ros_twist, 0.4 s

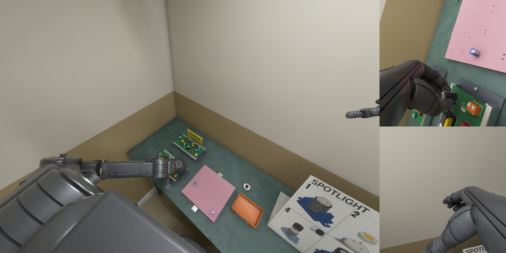R 480 -162 582, 46 58 -68, 77 -63 -1, 81, tips 13 -10 103, 18 89 104, 3 90 105, -11 90 102, -24 88 86. L 392 252 78, 19 27 -94, -80 60 1, 9, tips 12 -27 104, 20 -49 105, 5 -48 105, -9 -36 47, -18 -35 43. Base. Camera 123 40 756, 60 34 -72, 49 -87 0

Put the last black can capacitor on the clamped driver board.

right_twist: {linear: {x: 0.000, y: 0.000, z: 0.000}, angular: {x: 0.00, y: 0.00, z: 0.00}}
right_gripper: {position: 0.081}
right_thumb: {thumb_x: 0.000, thumb_y: 0.000, thumb_z: 0.000}
right_index: {index_x: 0.000, index_y: 0.000, index_z: 0.000}
right_middle: {middle_x: 0.000, middle_y: 0.000, middle_z: 0.000}
right_ring: {ring_x: 0.000, ring_y: 0.000, ring_z: 0.000}
right_little: {little_x: 0.000, little_y: 0.000, little_z: 0.000}
left_twist: {linear: {x: -0.007, y: 0.091, z: 0.001}, angular: {x: 0.01, y: -0.01, z: 1.06}}
left_gripper: {position: 0.000}
left_thumb: {thumb_x: 0.000, thumb_y: 0.000, thumb_z: 0.000}
left_index: {index_x: 0.000, index_y: 0.000, index_z: 0.000}
left_middle: {middle_x: 0.000, middle_y: 0.000, middle_z: 0.000}
left_ring: {ring_x: 0.000, ring_y: 0.000, ring_z: 0.000}
left_little: {little_x: 0.000, little_y: 0.000, little_z: 0.000}
cmd_vel: {linear: {x: 0.000, y: 0.000}, angular: {z: 0.000}}
